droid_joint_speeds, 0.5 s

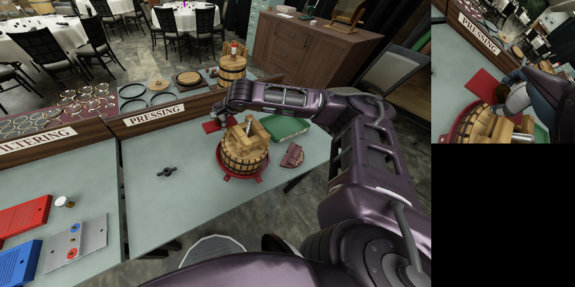R joints 86 52 -86 116 57 -71 59, 517 -138 1058, 0 0 -100, 99 17 0, 42, tips 13 11 105, 19 65 106, 5 66 105, -8 35 47, -19 35 43. Torso joints 732. Base. Head -14 52. Camera 126 -21 1447, 60 -15 -79, -25 -97 0

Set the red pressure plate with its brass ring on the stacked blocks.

[0.05, 0.50, 0.08, -0.12, 0.36, 0.20, -0.63, 0.67, 0.000, 0.000, 0.000, 0.000, 0.000, 0.000, 0.000, 0.000, 0.000, 0.000, 0.000, 0.000, 0.000, 0.000, 0.000, 0.000, 0.000, 0.000, 0.000, 0.00, 0.00]
